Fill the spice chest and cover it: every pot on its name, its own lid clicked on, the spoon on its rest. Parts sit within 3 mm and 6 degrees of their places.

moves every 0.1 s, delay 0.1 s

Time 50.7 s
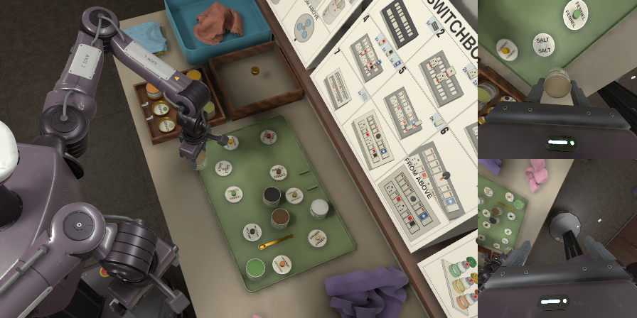C561 R465712301500600500442500419110e407645245 L473809424501600500459500409051e416713459

L470497540e459493497
L471498540e461492495
L470500541e466491493
L471502541e469491492
L471506541e475492492
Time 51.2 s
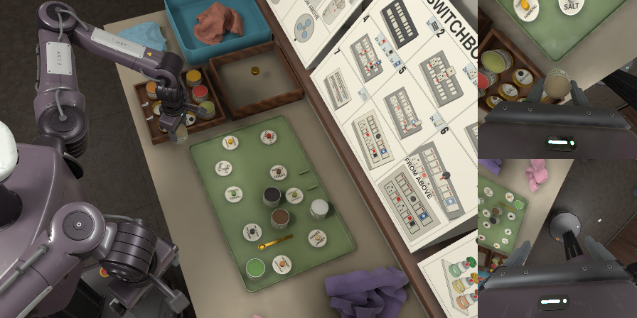C561 R465712301500600500442500419110e407645245 L457809447500600500459500409051e392708457

Re503499500 L472509539e482493494
L477513530e492496497
L484516521501500500500e497499499
L491510510
L497502502
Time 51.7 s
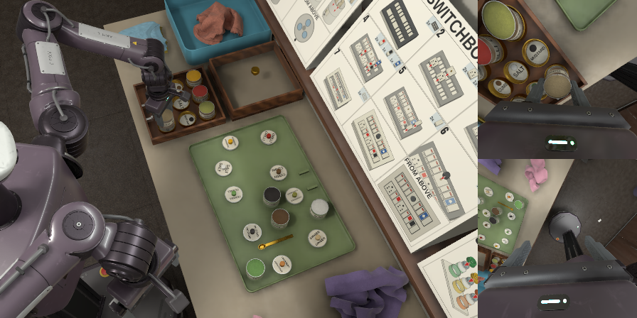C561 R465712301500600500442500419110e407645245 L445816464500600500459500409051e384705455

hold
hold
L498499499
hold
L499503499
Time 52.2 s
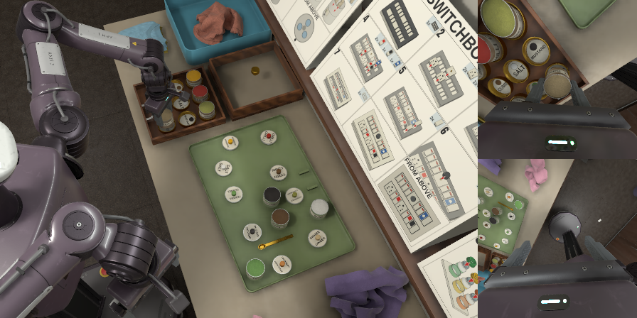C561 R465712300500600500442500419110e407645246 L445816464500600500459500409051e384705454

L499510499
L499514499
L499513499500500500500
L499509500
hold
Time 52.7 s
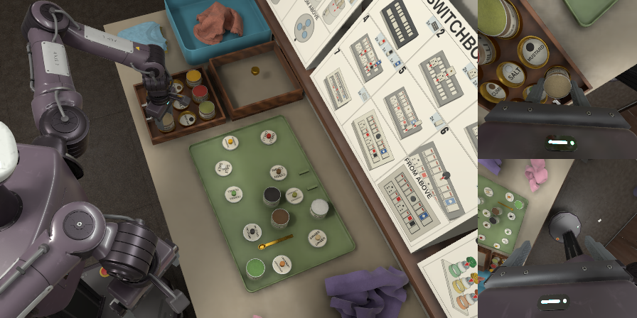C561 R465712301500600500442500419110e407645246 L445822464500600500459500409051e387706456

hold
hold
hold
L499500499500500500517
hold
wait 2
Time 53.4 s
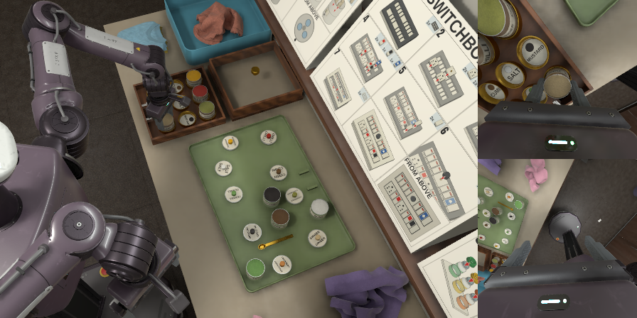C561 R465712301500600500442500419110e407645246 L445823464500600500459500409056e387706456

hold
hold
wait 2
L502485498
L506471494
L516468485
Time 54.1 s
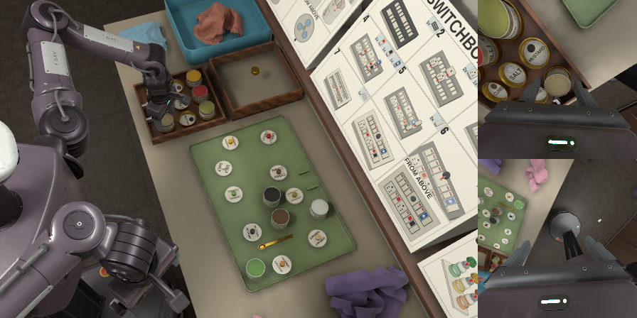C561 R465712301500600499442500419110e407645246 L446819464500600500459500409068e387706456

L528472476
L536480471e524511508
L540487469e533513509
L541492468e540512508
L539495467
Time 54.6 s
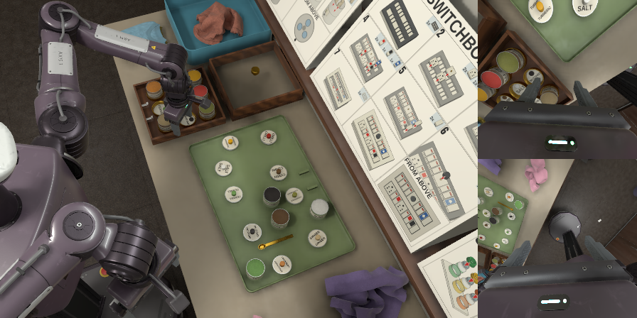C561 R465712300500600500442500419110e407645246 L461808452500600500459500409068e394708458

L540496467
L540497466
L540498466
L540499467
L540500468
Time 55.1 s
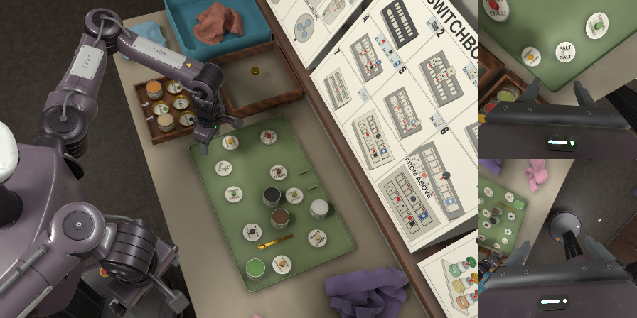C561 R465712300500600500442500419110e407645245 L486806432500600500459500409068e419714459

L540501468e548507486
L540501467e549505481
L540501467
L538504467
L539506467e544504470
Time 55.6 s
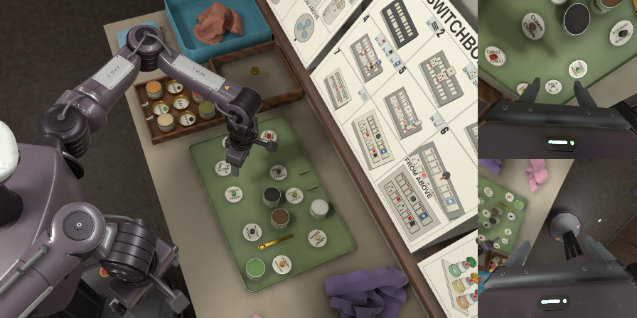C561 R465712300500600500442500419110e407645245 L509808415500600500459500409068e445719450

L539507468e542500467
L538507469e538502465
L531510474e531505467
L523512481e521507473
L511508490
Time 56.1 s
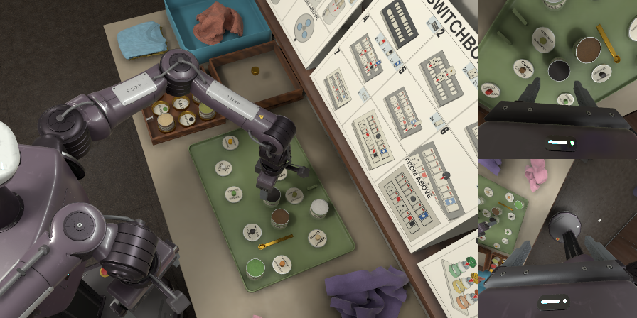C561 R466712300500600500442500419110e407645245 L529813399500600500459500409068e466721433

hold
L499499500
hold
L499501500
L499511499
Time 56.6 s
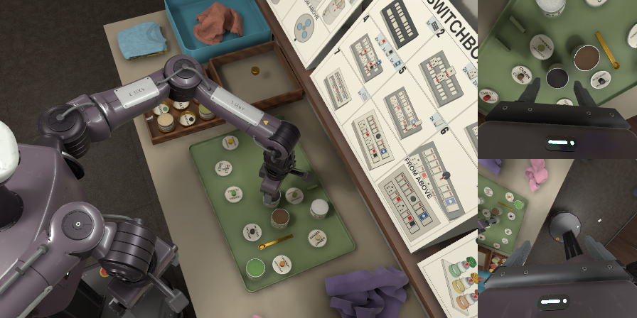C561 R465712301500600499442500419110e407645245 L531815397500600500459500409068e469722429

L499522499
L498522500
L499515500
L499507500
hold
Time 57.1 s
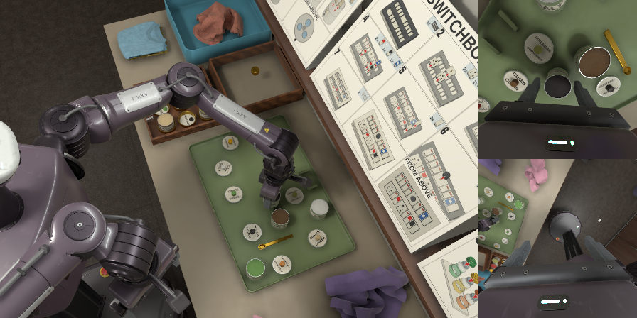C561 R466712301500600500442500419110e407645245 L531824398500600500459500409068e470726427

L498499499
hold
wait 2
L499499499500499500460
L498499499500499500460
L498499499500500500460
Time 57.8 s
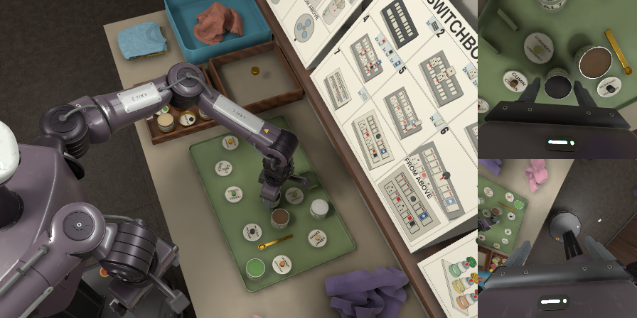C561 R465712301500600500442500419110e407645245 L531824398500600500459500409068e470726427

hold
L499498499500500500460
L499498499500500500490
L496493502500500500490
L490484508500500500490
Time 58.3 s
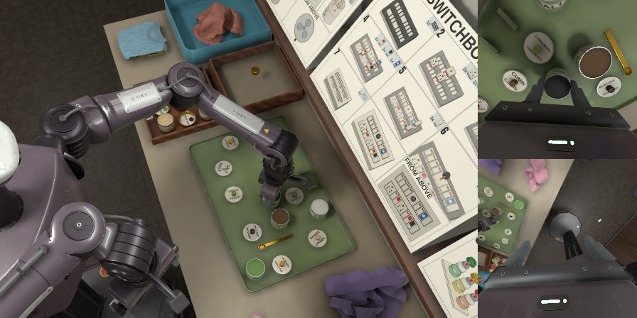C561 R465712301500600500442500419110e407645245 L531824398500600500459500409051e470726427

L482479518
L472481528
L465486535
L464489537
L464492536
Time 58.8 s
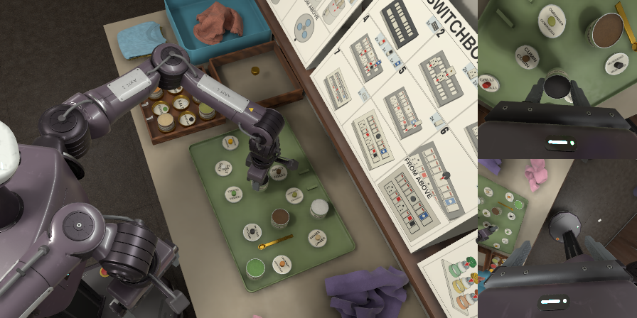C561 R465712301500600500442500419110e407645245 L520816409500600500459500409051e458722441

L464493535500500500500
L464494535
L464494536
L464495537
L464496536
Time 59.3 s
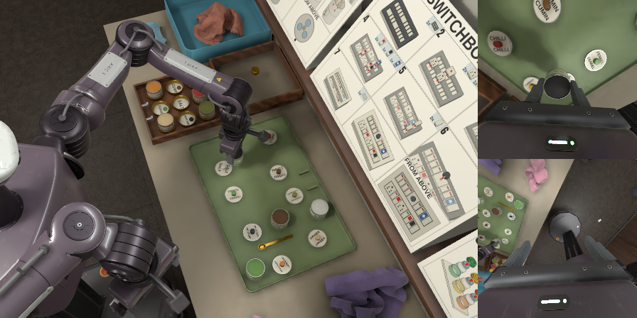C561 R465712301500600500442500419110e407645245 L502813428500600500459500409051e435718455

L464496536
L465496536
L465498536
Re502499502 L463500536e465495502
L464501536
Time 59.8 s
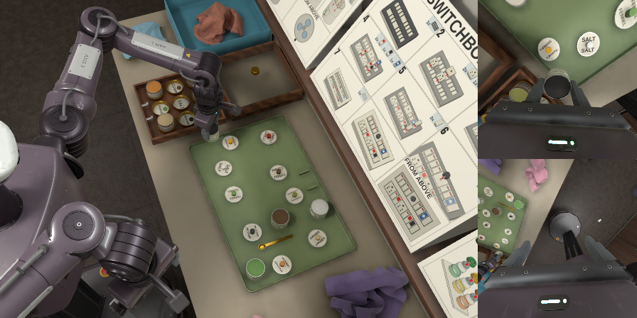C561 R465712301500600500442500419110e407645245 L481811450500600500459500409051e414713459

L465503536
L467507533
L474510526
L483509516
L493504506
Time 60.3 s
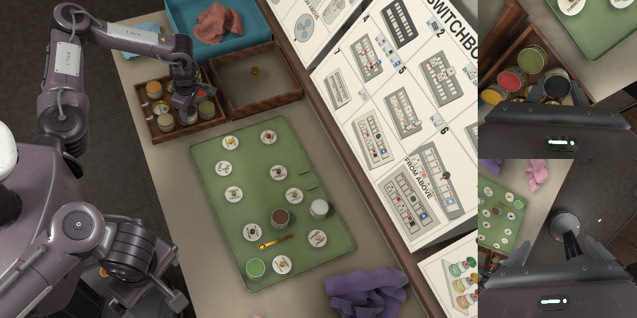C561 R465712301500600500442500419110e407645245 L465814468500600499459499409051e399710459

hold
hold
hold
hold
L499507500
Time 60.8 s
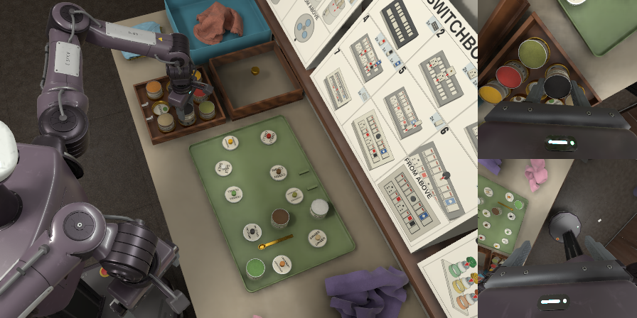C561 R465712300500600500442500419110e407645245 L462816471500600500459500409051e398710459

L498514500500501500500
L498514500
L499511499
L499506499
hold
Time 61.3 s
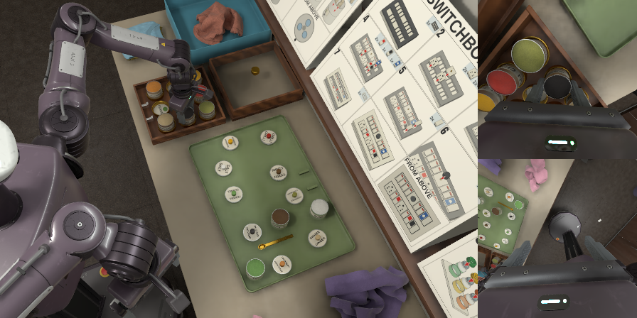C561 R466712301500600500442500419110e407645245 L462823471500600499458499409051e402710459

hold
L499499499500500500517
hold
hold
hold
hold
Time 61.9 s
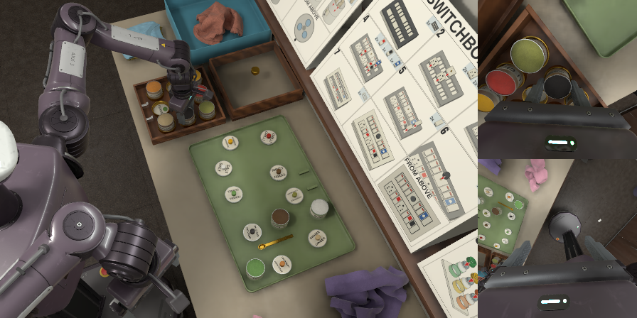C561 R465712301500600500442500419110e407645245 L462823471500600500458500409059e402710459

hold
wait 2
L499485499
L502471496e487500499
L510468485
L520473472
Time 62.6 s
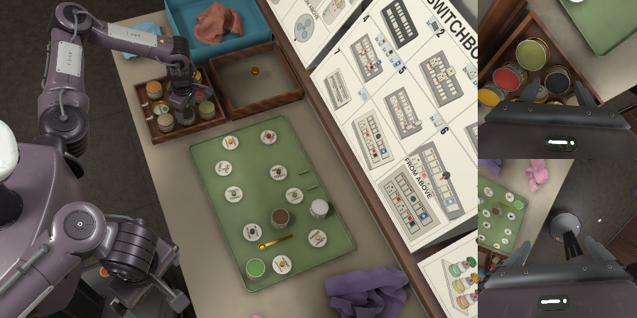C561 R466712301500600499442500419110e407645245 L462817470500600500458500409068e399710459

L528483464
L532492461
L532497460
L532499459
L531499459
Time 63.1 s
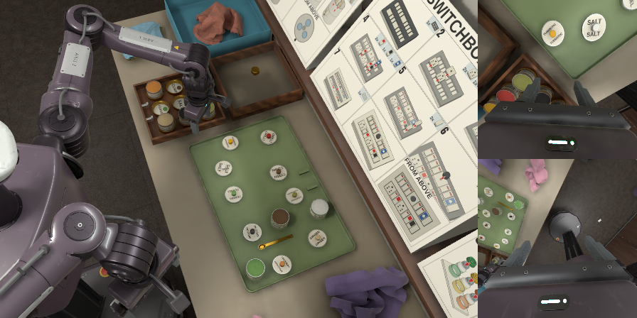C561 R466712300500600500442500419110e407645245 L478809452500600500458500409068e409713459

L531499460
L531499459
L531499459
L532499460
L532499460e543504483
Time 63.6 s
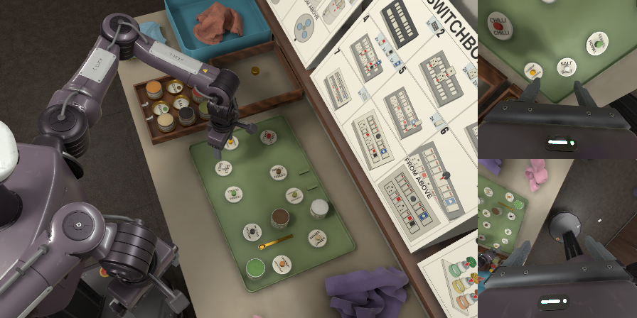C561 R465712300500600500442500419110e407645245 L496809430500600500458500409068e431717456

L531499460
L532498459
L531499459
L531500459e540501469
L531501459e538497466
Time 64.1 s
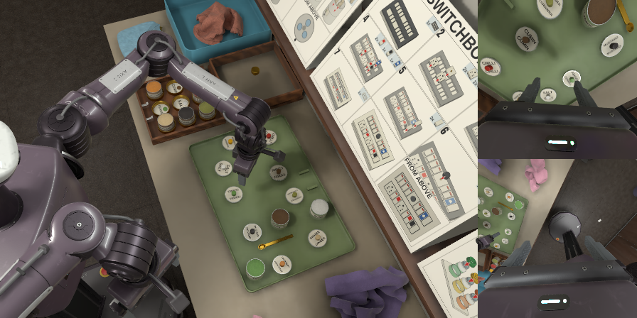C561 R465712300500600499442500419110e407645245 L514809408500600500458500409068e454719444

L532501459500499499500e537496462
L531504460e537493457
L531506461e534492453
L525508468
L518509476
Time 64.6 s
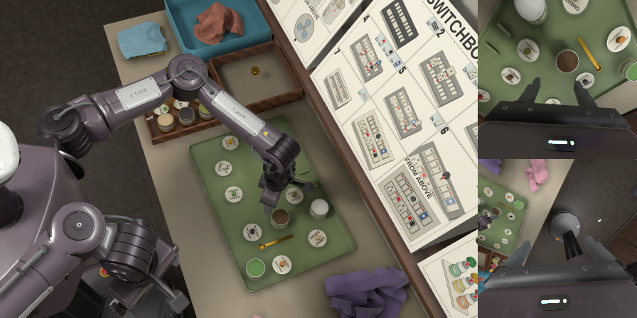C561 R465712300500600499442500419110e407645245 L530811388500600500459500409068e474716423

L509507487
hold
hold
hold
L497511500
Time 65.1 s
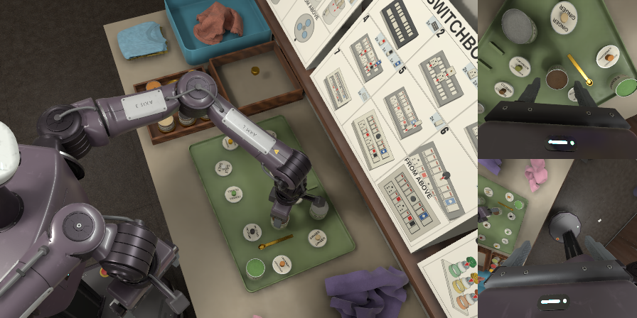C561 R465712300500600500442500419110e407645245 L537815379500600500459500409068e478718415

L497523501
L497524501
L498516500
L499507500
hold
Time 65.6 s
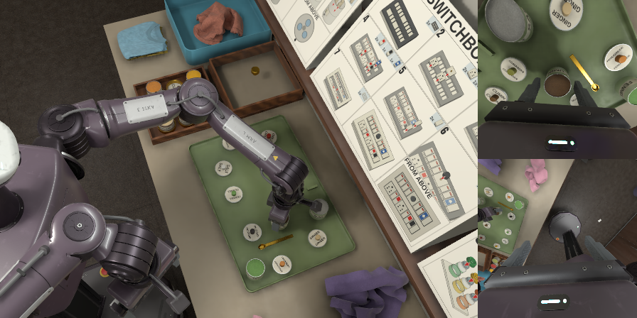C561 R466712300500600500442500419110e407645245 L537824379500600500459500409068e478723413

L498499499
hold
hold
hold
L498499499501500500460
L498499499501500500460
